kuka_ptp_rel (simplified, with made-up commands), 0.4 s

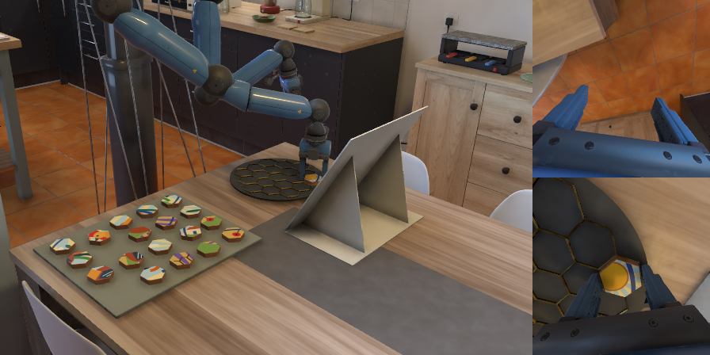R joints -37 47 33 0 -80 105, 560 142 770, 0 0 -100, 93 37 0, 60. L joints 52 -9 132 0 -110 0, 276 466 864, 14 17 -97, -79 62 0, 94. Torso joints 640. Base. Camera 1376 -1329 1568, -51 75 -43, 82 57 3

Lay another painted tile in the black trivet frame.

R: PTP_REL {A1 0.04, A2 -0.71, A3 2.39, A4 0.01, A5 -1.67, A6 -0.04}
R: GRIP(66.0)
